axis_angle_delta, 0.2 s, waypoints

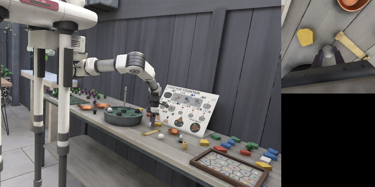R 688 -227 31, 1 0 -100, -61 -79 -1, 34. Base. Camera -300 -1004 446, 73 67 -17, 69 -72 11

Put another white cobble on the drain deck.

position: -0.6 1.0 3.8; rotation: 0.00 0.01 -1.00 4.1; gripper: 0.0
base: 0.0 0.0 0.0
